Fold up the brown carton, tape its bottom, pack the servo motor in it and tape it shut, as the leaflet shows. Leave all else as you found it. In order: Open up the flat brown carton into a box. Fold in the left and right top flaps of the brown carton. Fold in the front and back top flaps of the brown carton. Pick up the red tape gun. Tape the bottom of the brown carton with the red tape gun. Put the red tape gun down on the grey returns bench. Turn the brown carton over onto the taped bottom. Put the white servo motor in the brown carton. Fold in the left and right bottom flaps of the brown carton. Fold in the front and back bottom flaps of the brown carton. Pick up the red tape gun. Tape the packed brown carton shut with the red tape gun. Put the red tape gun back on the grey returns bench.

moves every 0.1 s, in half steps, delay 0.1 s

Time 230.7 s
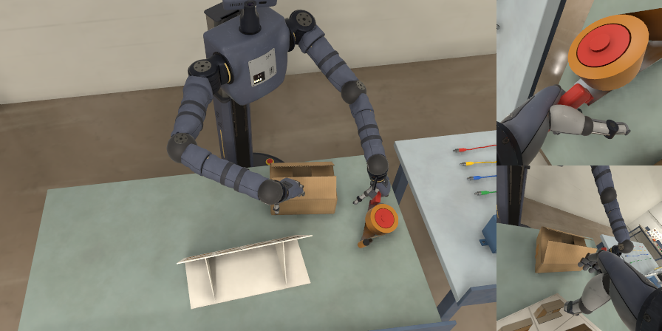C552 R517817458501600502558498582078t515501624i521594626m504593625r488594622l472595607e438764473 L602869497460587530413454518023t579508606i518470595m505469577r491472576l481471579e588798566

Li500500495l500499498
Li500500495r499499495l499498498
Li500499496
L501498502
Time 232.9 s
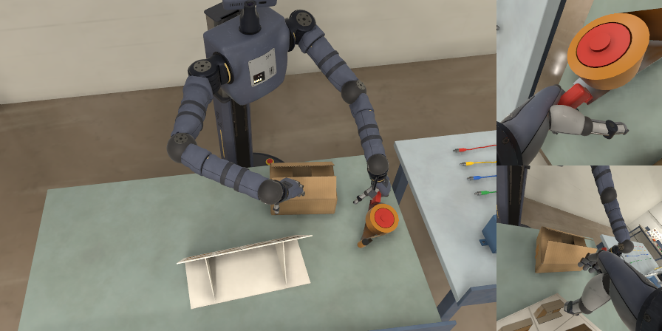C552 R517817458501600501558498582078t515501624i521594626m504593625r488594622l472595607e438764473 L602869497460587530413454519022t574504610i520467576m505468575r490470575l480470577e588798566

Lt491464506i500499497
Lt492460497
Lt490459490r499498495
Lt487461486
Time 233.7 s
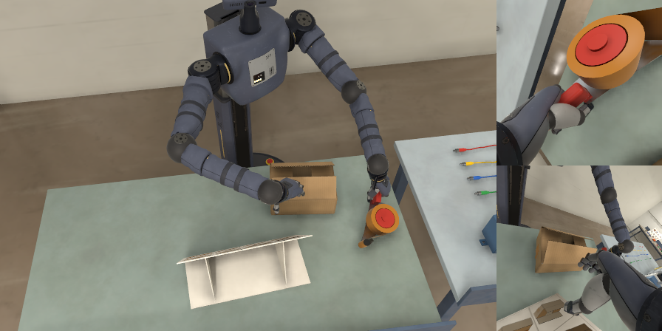C552 R517817458501600502558498582078t515501624i521594626m504593625r488594622l472595607e438764473 L602869497461587530413454519000t545431600i519467575m505468575r489470574l480470577e588798566

hold
L500496503502500496500
L495476504500514497500
L491454505496528498500t499486484
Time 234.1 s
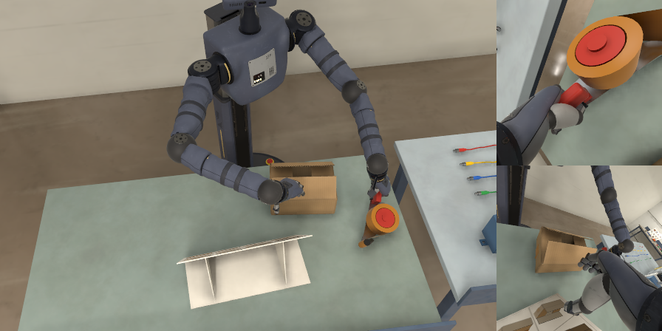C552 R517817457501600502558498582078t515501624i521594626m504593625r488594622l472595607e438764473 L602867498463587532414454523000t538427593i519466575m505468574r489470574l480470577e590798568

L488440504492536499500e547482539
L487436503490538498500e543478535
L487432500490536498500e534480529
L485434497489536499500e531480529
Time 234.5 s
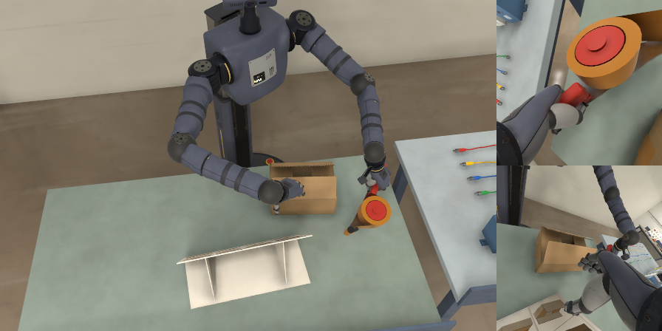C552 R517817458501600502558498582078t515501624i521594626m504593625r488594622l472595607e438764473 L600856499473589536422457546000t540427592i519466575m505468574r489470574l480470577e597795573

L485434497489536499500t497487486e529478526
L482436497490536498500e523476520
L482434494489536496500e521476516
L481436492487536497500e519478518
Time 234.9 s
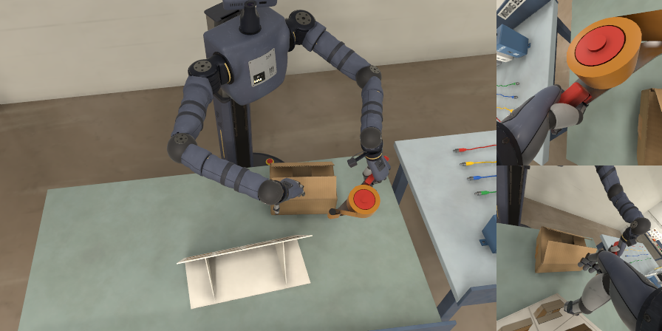C552 R517817458501600502558498582078t515501624i521594626m504593625r488594622l472595607e438764473 L596840498487592536440464571000t541427592i519466575m505468574r489470574l480470577e603789577

L478434489487534497500e516476513
L478434489489534496500e513476510
R498500501 L477442488488534494500e511478507
L476452486486534496500
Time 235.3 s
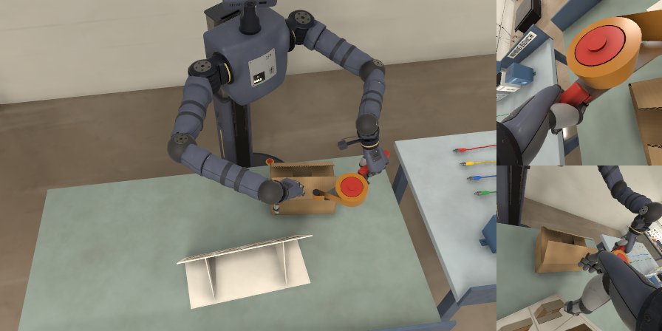C552 R517817458501600502558498582078t515501624i521594626m504593625r488594622l472595607e438764473 L593828495499595532457471585000t541427592i519466575m505468574r489470574l480470577e605784578

L472462484486536496500
L470472485486536496500
L469476484486534496500
L468476482485532494500
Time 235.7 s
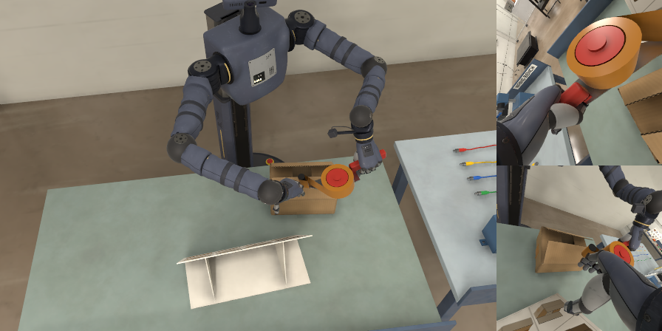C552 R517817458501600502558498582078t515501624i521594626m504593625r488594622l472595607e438764473 L587821491511597522481480596000t541427592i519466575m505468574r489470574l480470577e606782578

L463474483484534493500
L462472485484534493500
R498498504 L462472485485532494500
L459470484484532493500
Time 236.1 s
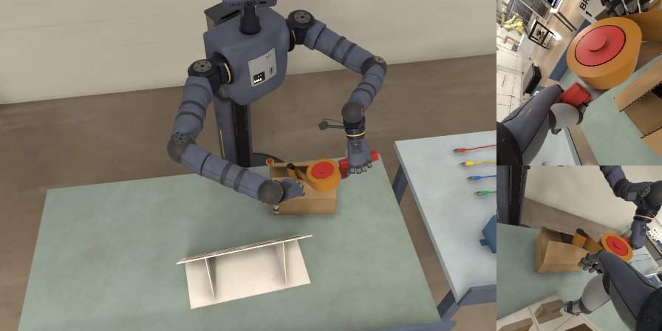C552 R517817458501600502558498582078t515501624i521594626m504593625r488594622l472595607e438764473 L579815486524597506509492599000t541427592i519466575m505468574r489470574l480470577e606781578

L456468484484532493500
L453468484484530493500e500492497
Re500494500 L452468485482530491500e500492497
L452466488481530489500e501498502
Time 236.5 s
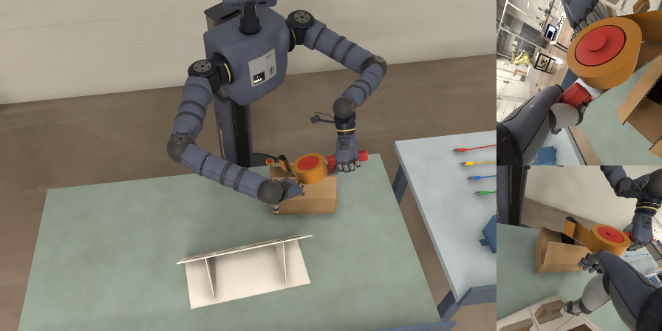C552 R517817458501600502558498582078t515501624i521594626m504593625r488594622l472595607e438763473 L569809482532594487532502595000t541427592i519466575m505468574r489470574l480470577e605779576

L450464489481530492500e499498498
L446464490481530492500e497498497
L444462491481528489500e498492494
L444462494480528488500e498492494
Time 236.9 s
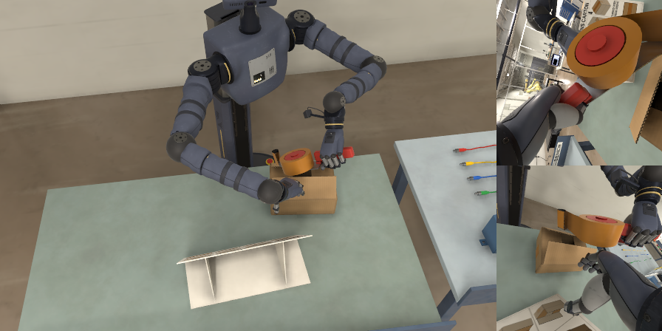C552 R517817458501600502557498582078t515501624i521594626m504593625r488594622l472595607e438763474 L557801478536587465554511584000t541427592i519466575m505467574r489470574l480470577e604777574

L442462495478528489500e498494494
L441458496478526489500e495492491
L440458499478524489500e491496489
L440458502478524489500e491496489
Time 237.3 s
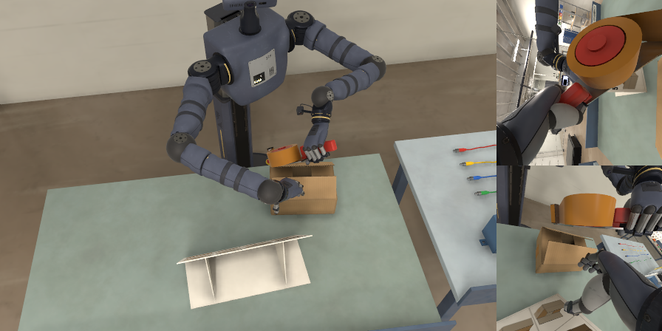C552 R517816458501600502558498582078t515501624i521594626m504593625r488594622l472595607e438763474 L544792476536575444571517568000t541427592i519466575m505467574r489470574l480470577e602776572

L438460506477524488500e491498489
L438460506477524488500e495496491
L438462509476522489500e491500489
L438470512474520487500e487506487
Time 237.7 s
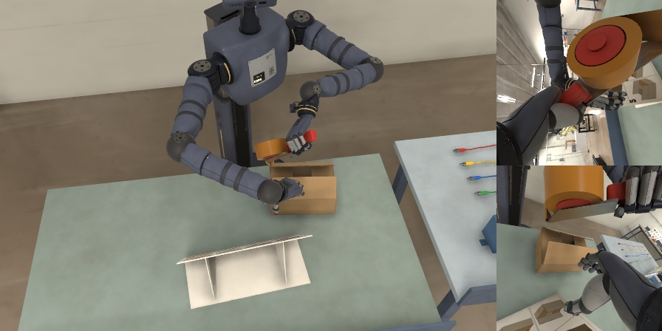C552 R517817458501600502558498582078t515501624i521594626m504593625r488594622l472595607e438763474 L531783477532558425584519551000t541427592i519466575m505467574r489470574l480470577e600775569

L436484516474520487500e490516490
R503502507500498500500 L437496517474520487500e488528492
R525506534500486500500 L438504519472518487500e482538491
R551510564500472500500 L438510522472516487500e478548492
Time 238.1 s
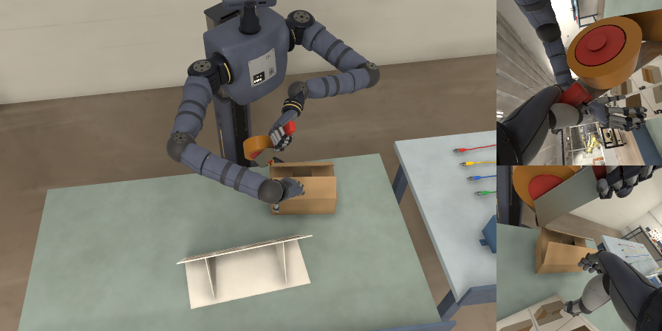C552 R519817461501600502554498584078t515501624i521594626m504593625r488594622l472595607e440763473 L516780480526536410593518533000t541427592i519466575m505467574r489470574l480470577e596781566

R563514578500466500500 L442524526472516487500e478558498
R564514579500464500500 L446542528472514487500e477570506
R561514579500464500500 L459570528476508486500e475588520
R560512578500466500500 L473586527480504488500e479592535
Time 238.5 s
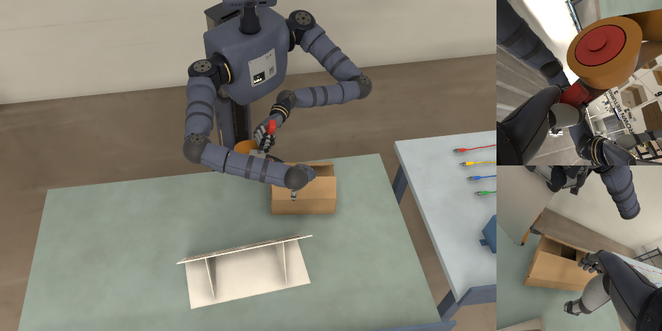C552 R533820478501600502529498596078t515501624i521594626m504593625r488594622l472595607e454764473 L504790485520513403597512521000t541427592i519466575m505467574r489470574l480470577e591797568

R561514576500466500500 L487558518489502493500e489558527
R558512572500468500500 Le498518510
R535508544500480500500 L501498502501500502500e503500500
R510502515 L500498500503500503500e504496499
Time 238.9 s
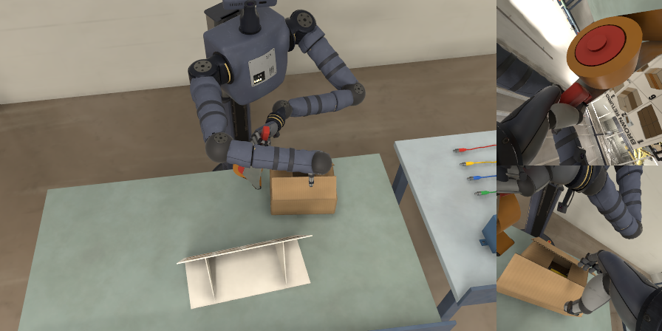C552 R544823492500600502508498600078t515501624i521594626m504593625r488594622l472595607e467765474 L503797487519507402598510520000t541427592i519466575m505467574r489470574l480470577e589805571

Le503498500
R496498498 L497498500503500503500e503498500
Le502498499
hold
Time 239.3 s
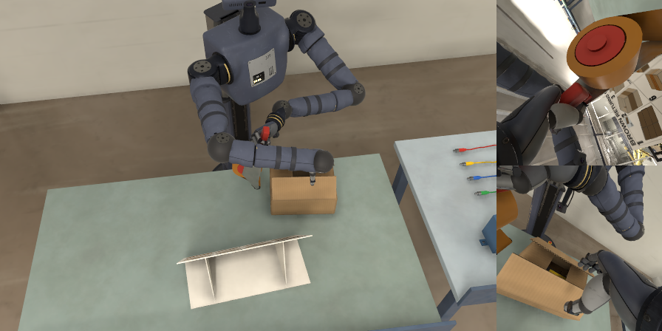C552 R544823492500600502507498600078t515501624i521594626m504593625r488594622l472595607e469766475 L502797487519507402597510520000t541427592i519466575m505467574r489470574l480470577e589804571

hold
hold
hold
R497498503
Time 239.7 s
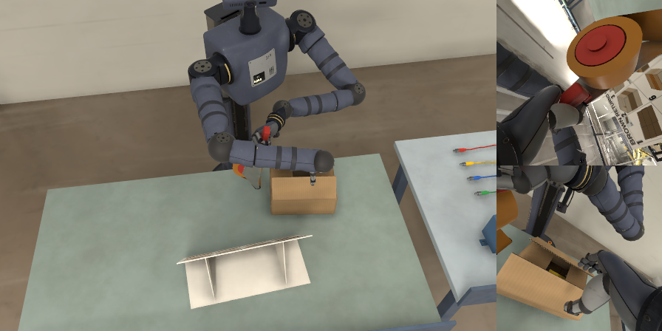C552 R544823492500600502507498600078t515501624i521594626m504593625r488594622l472595607e469766475 L502797487519507402597511520000t541427592i519466575m505467574r489470574l480470577e589804571

hold
hold
hold
R505518529 L496532498502500496500
R511540552 L493560495504500489500e491516505
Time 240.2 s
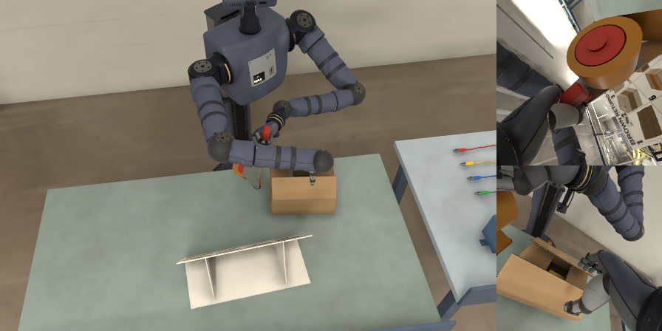C552 R544823492500600502507498600078t515501624i521594626m504593625r488594622l472595607e469766475 L503797487519507402597511520000t541427592i519466575m505467574r489470574l480470577e589804571

R510560541 L495544497504500492500e494508502
R505568519 Le499500498
R501546507 L498500501
hold
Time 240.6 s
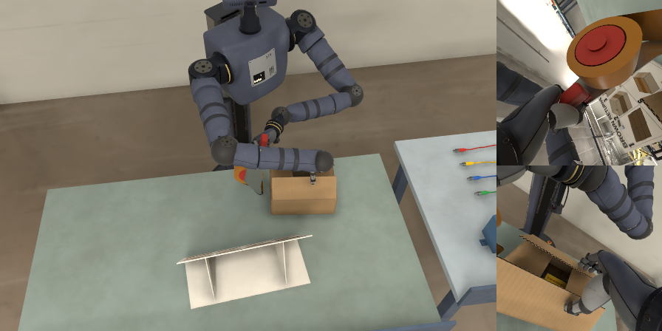C552 R546835500500600502507498600078t515500624i521594626m504593625r488594622l472595607e471771475 L502806486520507402598505520000t541427592i519466575m505467574r489470574l480470577e588807572

hold
L501498502
hold
hold
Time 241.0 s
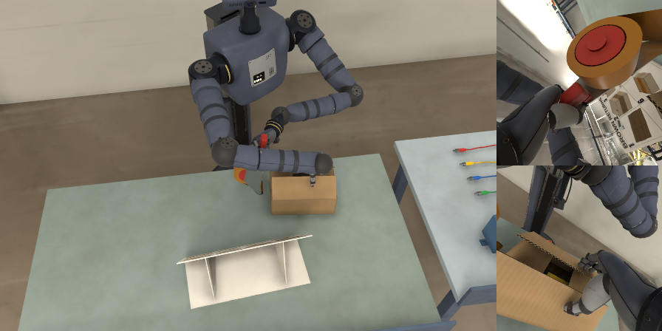C552 R546836501500600502507498600079t515500624i521594626m504593625r488594622l472595607e471772475 L502806486520507402598505520000t541427592i519466575m505467574r489470574l480470577e588807572

R500512500t500502500i500496500r500495500l500496502 L498508501501500494500
R500522500 L498514501500500490500
R498526501i500501500r500495500l500496501 L500510500502500493500
R500528500t500509501i500500501m500497500
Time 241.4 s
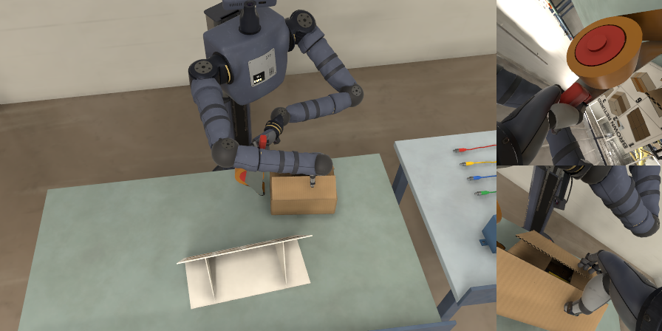C552 R546838501500600502507498600076t515501624i521591625m504593625r488590622l472592608e472774476 L501807486520506402598500520000t541427592i519466575m505467574r489470574l480470577e588807572

R500530500t500510501i500498500m500496500r500498500l500499500 L500500500
R499532498i500496500l500499501
R499532498t500508500i500496500m500497501r500498500
R500532500t500509500i500496500m500497501l500498501e505508503
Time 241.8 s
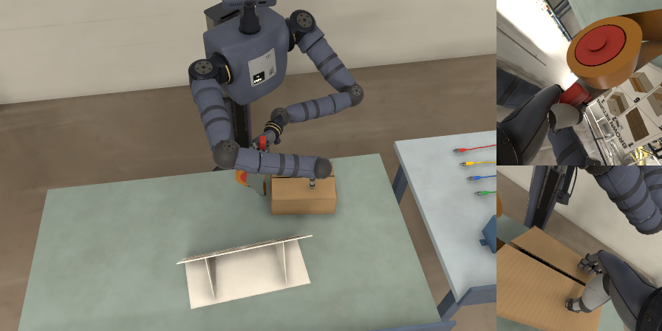C552 R546844501500600502507498600067t515508625i521589626m504590625r488587622l472590609e472777476 L501808486520506402598499520000t541427592i519466575m505467574r489470574l480470577e588806571

R498526501t500510499i500495500m500496500l500498500
Rt500512499i500494500m500495500
Rt500514499i500493500m500494500 L502500499
Rt500516499i500492500m500495500
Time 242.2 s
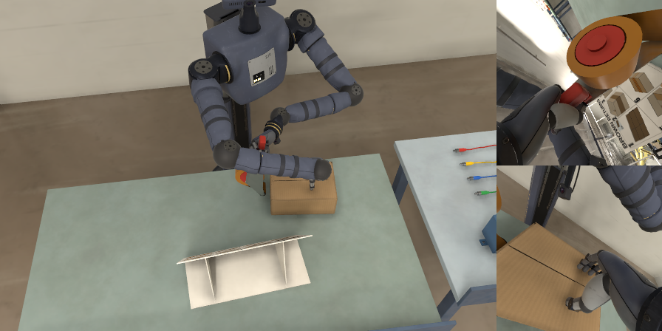C552 R546845500500600501508499600063t515509624i521587626m504586625r488586622l473587609e473776476 L501808487520506402598499520000t541427592i519466575m505467574r489470574l480470577e588806571

R498516501t500517499i500491500m500496500
Rt500517499i500491500m500496500
Rt500511500i500494500m500499500 L502498499
Rt500505500i500497500m500501500 L503498497
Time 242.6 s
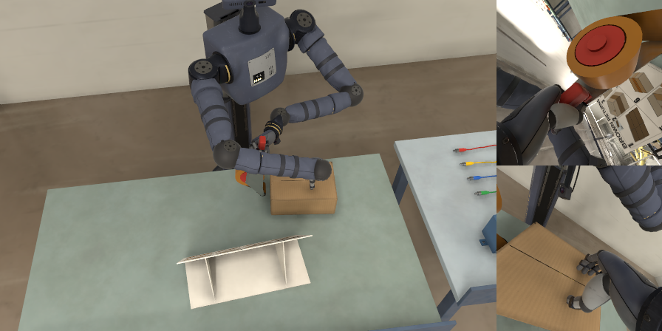C552 R546845500500600501508499600054t515513624i521583626m504582625r488586622l472588609e473776476 L501808486520506402598499520000t541427592i519466575m505467574r489470574l480470577e587806571

Rt500502500i500499500m500502500
Rt500501500i500501500m500502500
Rt500499500m500502500
Rt500498500i500502500
Rt500498500 L507500499502500499500
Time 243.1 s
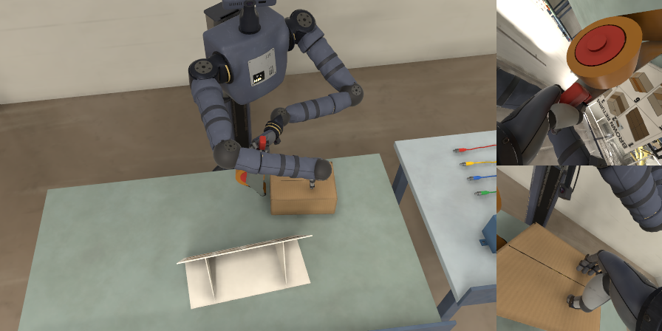C552 R546845501500600501507499600054t515513624i521581626m504584625r488586622l472588609e473776476 L501808486520506402598499520000t541427592i519466575m505467574r489470574l480470577e588806571

Rt500498500i500503500m500501500 L517502499501500492500
Rt500497500 L520502499502500486500
L513500500502500486500
L510500500502500486500
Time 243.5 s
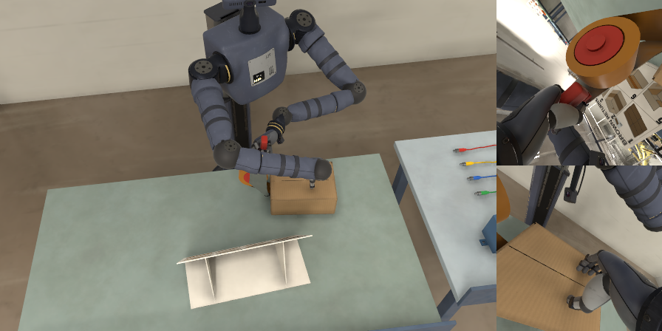C552 R546845501500600501507499600055t515512624i521581625m504585625r488586622l472588609e473777476 L503808487520504402598493520000t541426592i519466575m505467574r489470574l480470577e590803571

L512500498503500485500
L513500497502500486500
hold
hold
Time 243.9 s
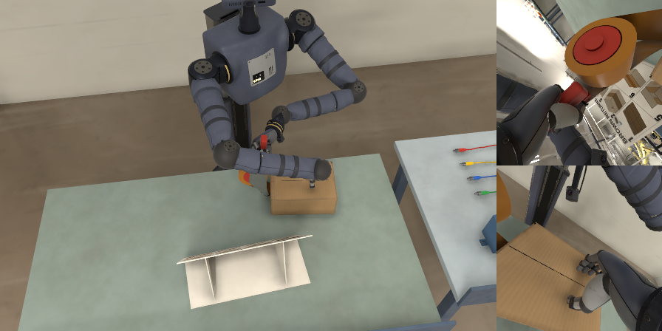C552 R545845501500600501508499600055t515512624i520581625m504585625r488586622l472588609e473777476 L503808487521504402597490521000t541426591i519465576m505467574r489470574l480470577e590802570

hold
L511502494502502493500
L509502492502502499500
hold
Ri500504500
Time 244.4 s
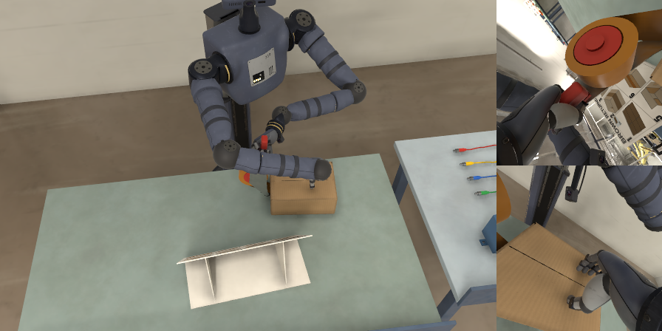C552 R546845501500600501507499600055t515512624i521581625m504585625r488586622l472588609e473777476 L504808487521505402597492521000t541426592i519465576m505467574r489470574l480470577e590803571

hold
hold
hold
L506498498501502492500
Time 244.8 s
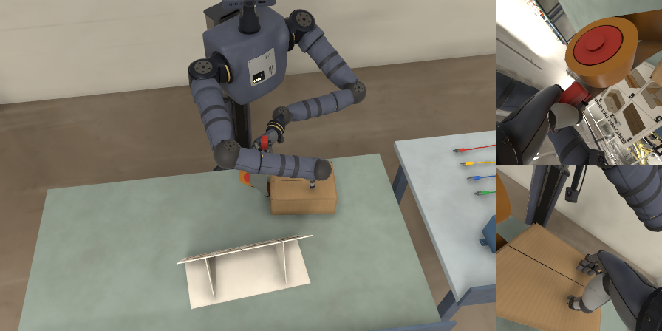C552 R546845501500600501507499600056t515512624i521582625m504585625r488586622l472588609e473777476 L504808487521505402598492521000t541426592i519465576m505467574r489470574l480470577e590803571

hold
L507500497
hold
hold
L507486497
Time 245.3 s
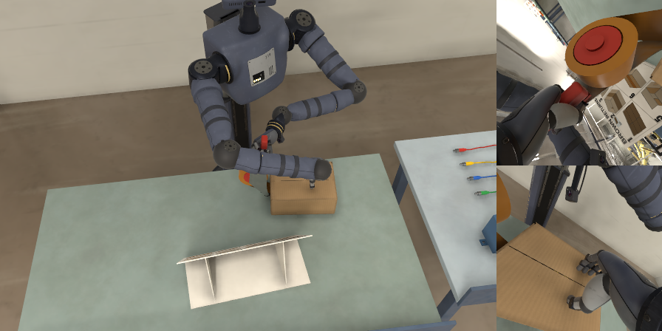C552 R546845501500600501507499600056t515512624i521582625m504585625r488586622l472588609e473777476 L504808487521505402598491520000t541426592i519465576m505467574r489470574l480470577e590802571

L507474497
L507466497e511454481
L507466497e511452481
L507466497e510456484
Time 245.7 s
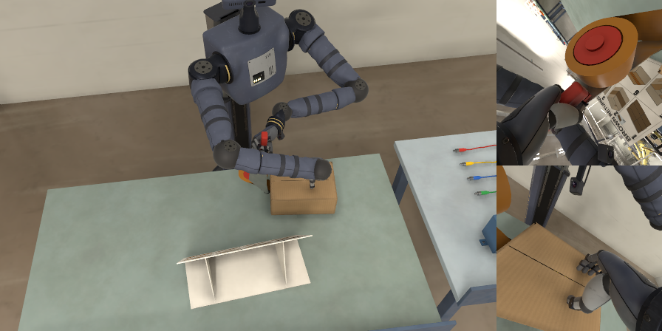C552 R546845501500600501507499600056t515512624i521582625m504585625r488586622l472588609e473777476 L504801487521505402598491520000t541426592i519465576m505467574r489470574l480470577e591797568

L509466495e510458487
L516468495500500497500e516462495
L527474496500500503500
L546482496502502512500
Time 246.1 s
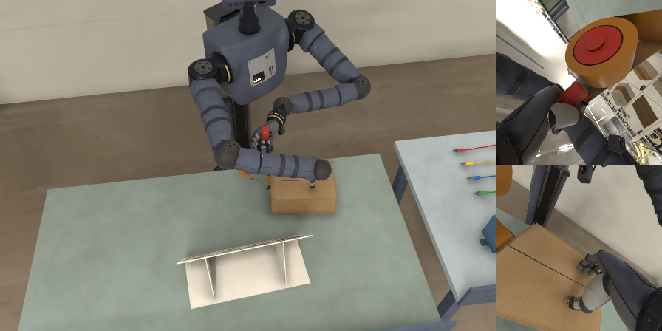C552 R546845501500600501507499600056t515512624i521582625m504585625r488586622l472588609e473777476 L506795487521505402598495521000t541426592i519465576m505467574r489470574l480470577e593793568

L563488498502502519500
L574498497501502527500
L576506495500500528500
L564510497500500523500
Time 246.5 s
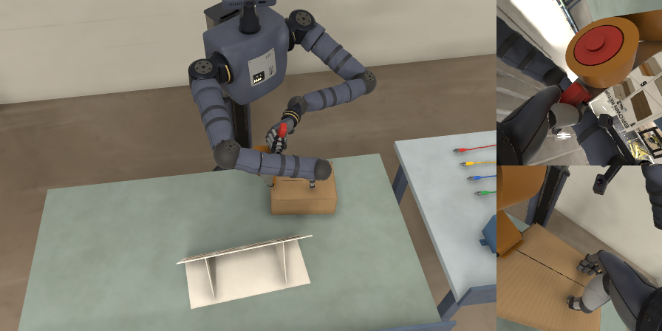C552 R546845501500600501507499600056t515512624i521582625m504585625r488586622l472588609e473777476 L520794487519510402597514521000t541426592i519465576m505467574r489470574l480470577e601800582

L550510498501500514500
L534506498499500506500
L523502497
L512502496500500500500
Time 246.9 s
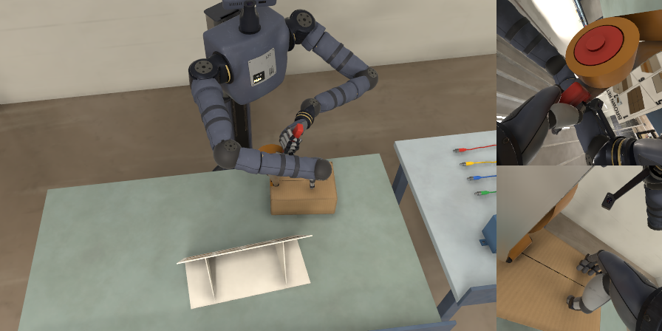C552 R546845501500600501507499600057t515512624i521582625m504585625r488586622l472588609e473777476 L528795487518511402596521520000t541426592i519465576m505467574r489470574l480470577e604802589

hold
hold
hold
R497492487
R493470469 L502502499
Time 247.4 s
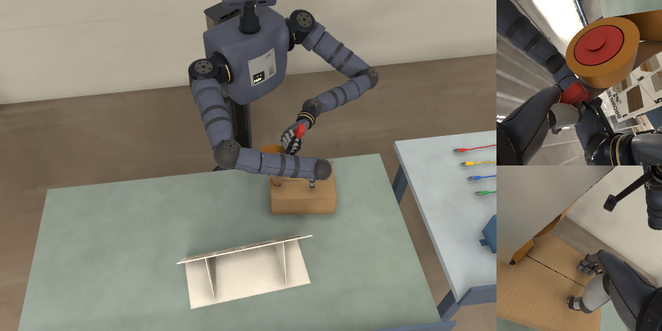C552 R545845501500600501507499600057t515512624i521583625m504585625r488586622l472588609e472776476 L529795487518511402596521520000t541426592i519465576m505467574r489470574l480470577e604802589

R491460438502508499500t500497500m500501500 L504502499498500501500
R484470413500516500500 L508504501498500504500
R476490404500518500500e482492494 L520510499499500511500
R476510409500516500500e485500497 L534516498499500518500
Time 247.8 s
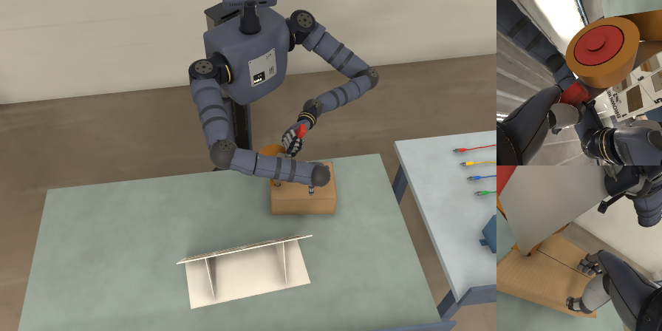C552 R543839488500600501513499599061t515509624i521585625m504585625r488586622l472588609e469774475 L530795487518512402595523520000t541426592i519465576m505467574r489470574l480470577e605803590

R486532444500510500500e498516501 L548524500499500524500
R496544483e504520505 L561528499499500527500
R501530502 L571526502498498520500
R501510502 L575520501497498513500
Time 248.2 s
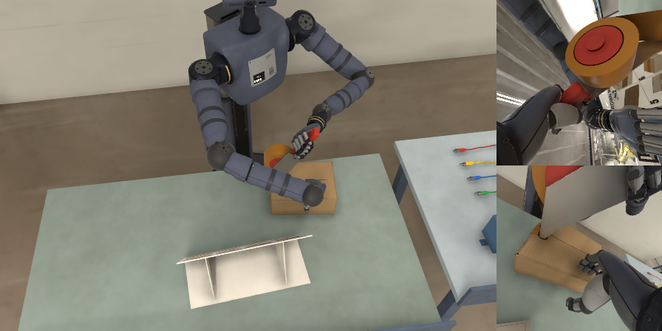C552 R540845475501600502521498598062t515508624i521585625m504585625r488586622l472588609e468777475 L540799486515516402589540520000t540426592i519465576m505467574r489470574l480470577e603812600

Ri500501500 L570512500
Rm500500501 L563506498
L559504496
R501504502 L557504498
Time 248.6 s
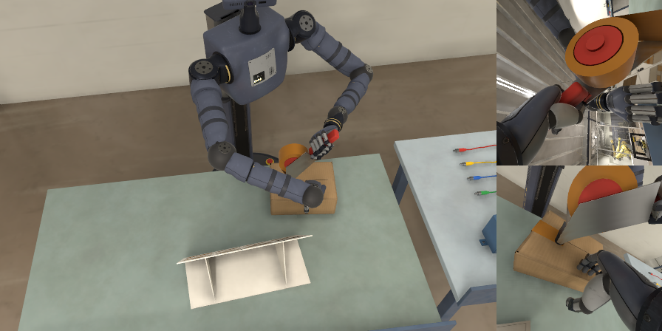C552 R540845475501600502521498598062t515508624i521585625m504585625r488586622l472588609e468777475 L556801487514516402586547521000t540426592i519465576m505467574r489470574l480470577e605812610

L558504499
L558504499
L557504498
Rm499501501 L559502496
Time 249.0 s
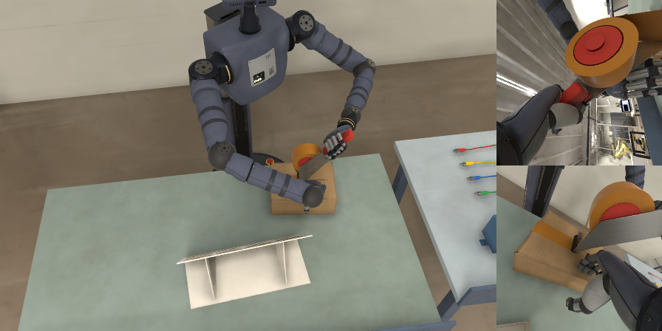C552 R540845476501600502521498598062t515508624i521585625m504585625r488586622l472588609e468777475 L568802487515517402586547521000t540426592i519465576m505467574r489470574l480470577e608809614

L557502498
Rm499502501 L558504499
L558504499
R500502500 L560504498
